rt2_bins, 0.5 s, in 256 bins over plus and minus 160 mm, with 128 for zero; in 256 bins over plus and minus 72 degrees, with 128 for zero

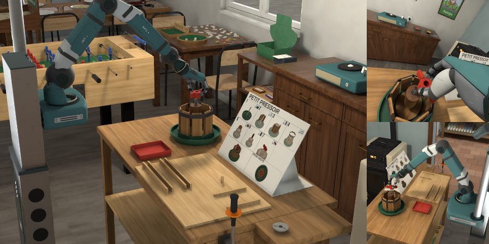R 667 3 1088, 17 32 -93, 88 -47 0, 27, tips 15 25 124, 21 67 125, 4 68 126. Base. Camera -367 -2143 1882, 38 85 -37, 91 -41 0

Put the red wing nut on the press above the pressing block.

0 130 139 125 127 128 130 222 128 128 128 128 128 128 128 128 128 128 128 128
